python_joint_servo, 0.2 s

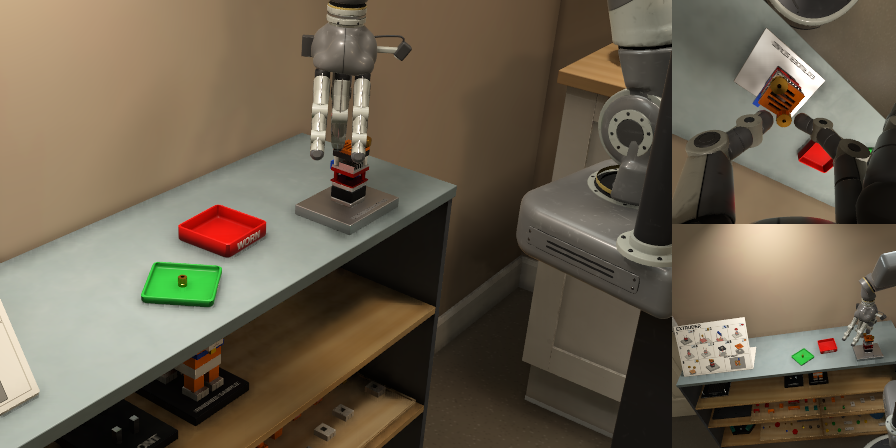R joints -5 13 28 112 -23 67 -120, 457 241 138, -3 3 -100, -72 69 4, 25, tips 0 -25 176, 30 123 159, 0 23 178, -30 122 159. Torso joints 663. Camera -645 1317 757, 64 -63 -45, -68 -73 6
arm.servo_j([-0.079, 0.228, 0.494, 1.954, -0.393, 1.165, -2.087])
arm.gripper.move(0.025)
arm.move_thumb(0.000, -0.025, 0.176)
arm.move_index(0.030, 0.123, 0.159)
arm.move_middle(0.000, 0.023, 0.178)
arm.move_ring(-0.030, 0.122, 0.159)
torso.move(0.663)

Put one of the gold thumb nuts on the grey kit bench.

arm.servo_j([-0.079, 0.227, 0.494, 1.955, -0.393, 1.164, -2.087])
arm.gripper.move(0.023)
arm.move_thumb(0.000, -0.023, 0.176)
arm.move_index(0.030, 0.125, 0.156)
arm.move_middle(0.000, 0.020, 0.178)
arm.move_ring(-0.030, 0.125, 0.156)
